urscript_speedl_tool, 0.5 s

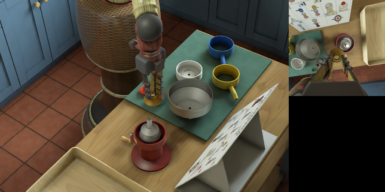R -21 1162 1164, 1 100 2, -70 2 -71, 26. Camera 1444, -3 71 70, 100 4 0

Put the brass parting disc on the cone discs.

speedl(in_tool([0.055, 0.090, 0.043, 0.00, 0.00, 0.00]), a=5)
rq_move(214)
